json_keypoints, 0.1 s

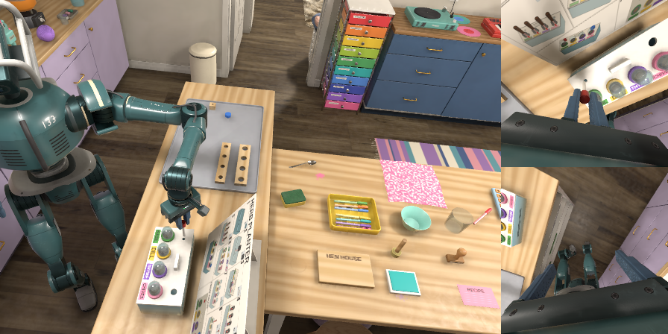R 383 -165 378, 0 0 -100, 0 -100 0, 110. L 492 297 171, -1 -1 -100, 18 -98 1, 17. Base. Camera 1084 87 1084, -55 42 -72, 54 84 7
{"right": {"points": [382.8, -164.9, 497.8, 382.8, -99.7, 377.9, 382.7, -229.7, 377.7]}, "left": {"points": [492.6, 299.0, 291.0, 494.9, 279.2, 171.3, 488.1, 315.6, 170.8]}, "base": [0.0, 0.0, 0.000]}

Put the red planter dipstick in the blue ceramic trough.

{"right": {"points": [383.0, -164.9, 497.6, 383.0, -99.7, 377.7, 382.9, -229.7, 377.5]}, "left": {"points": [492.7, 298.0, 287.0, 494.9, 279.3, 167.2, 488.5, 313.6, 166.9]}}
